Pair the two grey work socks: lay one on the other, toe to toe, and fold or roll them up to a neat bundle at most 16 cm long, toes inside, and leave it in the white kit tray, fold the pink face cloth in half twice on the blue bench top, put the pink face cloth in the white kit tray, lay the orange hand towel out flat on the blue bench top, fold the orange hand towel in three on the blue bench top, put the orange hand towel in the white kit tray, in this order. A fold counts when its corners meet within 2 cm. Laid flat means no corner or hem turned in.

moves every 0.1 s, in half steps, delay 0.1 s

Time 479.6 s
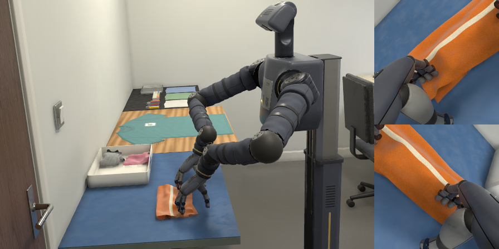C515 R496681677515599499402514484076t515502625i521592625m504592625r487593622l472594607e507612760 L497681629515599503599486495075t515498625i521408625m504408625r488407621l472406608e552604559

R473500498 L471500497 B485500500
R471502497 L471500497 B485500500
R470502496 L471500497m499499500 B485500501
R470502496e494490494 L470500496 B485500501
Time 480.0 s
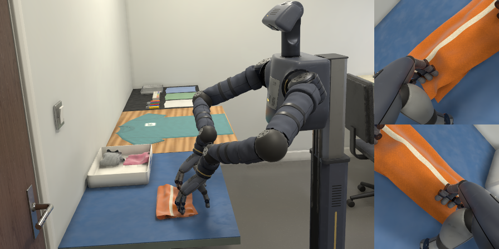C515 R496681677515599499402514484076t515502625i521592625m504593625r487593622l472594607e513611760 L497681629515599503599486495075t515498625i521408625m504408625r488407621l472406608e555604562

R470502496m500500501 L468500495 B484500500
R470502496 L468500495 B484500500
R470500496 L469500498 B484500500
R467502497 L467500497 B483500500
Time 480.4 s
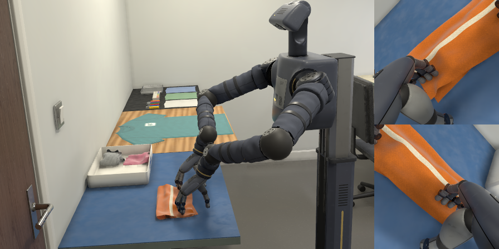C515 R496681676515599499402514484076t515502625i521592625m504593626r487593622l472594607e519609760 L497681629515599503599486495076t515498625i521408625m504407625r488407621l472406608e560603564

R467502497 L467500497 B483500500
R470502496 L467500497m501500500 B483500500
R467502497 L467500497 B483500500
R467502497e494490490 L466500494e481492512 B483500500
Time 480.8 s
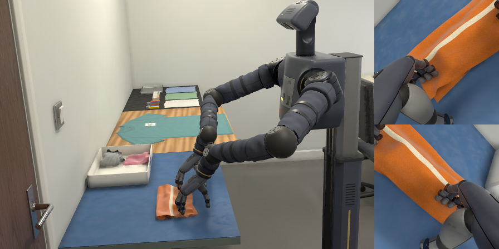C515 R496681677515599499402514484076t515502625i521592625m504593626r487593622l472594607e526609759 L497681629515599503599485495076t515498625i521408625m504407625r488407621l472406608e564604568

R467502497m501499500 L465500496 B483500500
R467502497 L467500497m500501500 B483500500
R467502497 L467500497 B483500500
R467502497 L467500497 B483500500
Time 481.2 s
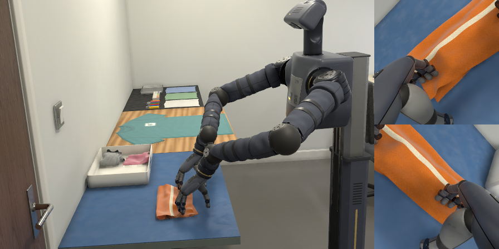C515 R496681677515599499402514484076t515502625i521592625m505592625r487593622l472594607e532607757 L497681629515599503599485495075t515498625i521408625m504408625r488407621l472406608e567603572

R468502495 L468500495 B483500500
R468502495 L467500497m499500500 B483500500
R470502496m499500500 L469500498 B483500500
R470502496 L470500496 B484500501
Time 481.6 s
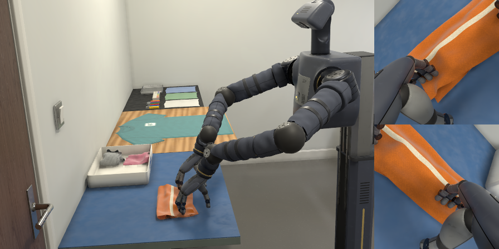C515 R497681677515599499402514484076t515502625i521592625m504592625r487593622l472594607e539607755 L498681629515599503599485495075t515498625i521408625m504408625r488407621l472406608e572603576

R470502496 L470500496 B485500501
R470502496 L470500496 B485500500
R471502497e495492485 L470500496 B485500500
R473500498 L471500497m501500500 B485500500
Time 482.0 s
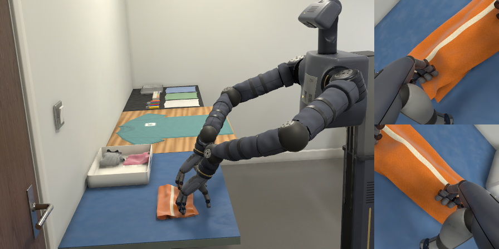C515 R497681676515599499402514484076t515502625i521592625m504592625r487593622l472594607e545606752 L498681629515599503599485495075t515498625i521408625m503408625r488407621l472406608e575603580

R473502498 L473500498 B486500500
R473502498 L474500497e483494518 B486500500
R474502497 L474500497 B487500500
R476502498 L476500498 B487500500
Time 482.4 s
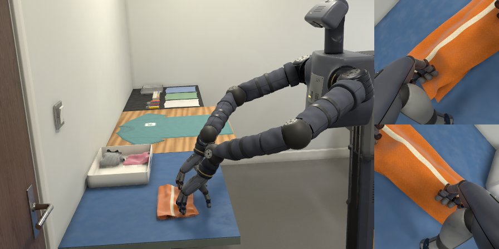C515 R497681676515599499402514483076t515502625i521592625m504592625r487593622l472594607e551606749 L498681629515599503599485495075t515498625i521408625m504408625r488407621l472406608e578602584

R478502499m501500500 L478500499 B488500500
R480500498 L478500499 B489500500
R480502498 L479500497 B490500500
R480502498 L480500498 B490500500
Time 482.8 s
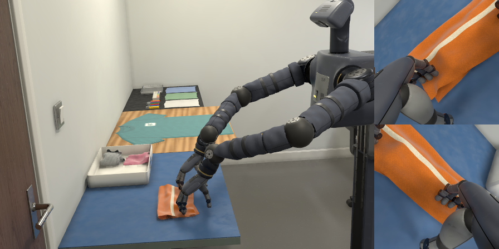C515 R497681676515599499402515483076t515502625i521592625m504592625r487593622l472594607e556606747 L498681629515599503599485495075t515498625i521408625m504408625r488407621l472406608e581603588

R482500499 L482500499 B491500500
R485500498 L484500500 B491500500
R485502498m499500501 L485500498 B492500500
R487502499 L486500496 B493500500
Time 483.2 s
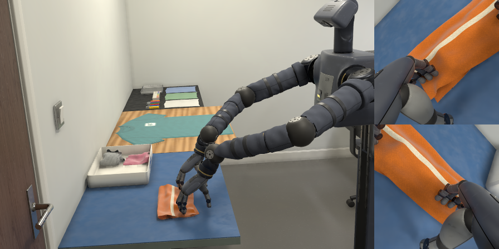C515 R497681677515599499402515483076t515502625i521592625m505593625r487593622l472594607e559606744 L498681629515599503599485495075t515498625i521408625m504408625r488407621l472406608e583603592

R488502497 L487500499 B494500500
R489502498 L488502500 B495500500
R491502499 L491502499 B496500500
R493502500 L494500499 B496500500
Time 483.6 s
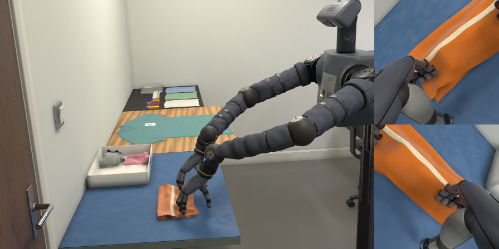C515 R497681676515599499402514483076t515502625i521592625m504592626r487593622l472594607e562606742 L498681629515599503599486495075t515498625i521408625m504408625r488407621l472406608e584604594

R496502500 L496500500 B497500500
R497502501 L496500500 B498500500
hold
hold
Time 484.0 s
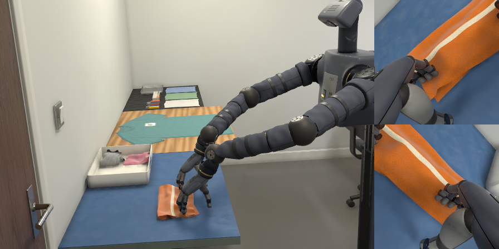C515 R497681676515599499402514483076t515502625i521592625m504592626r487593622l472594607e563606741 L498681629515599503599486495075t515498625i521408625m504408625r488407621l472406608e585604595

R500502500
Rm500500499
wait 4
Rm501500501 L500502500
R500502500 L500504500
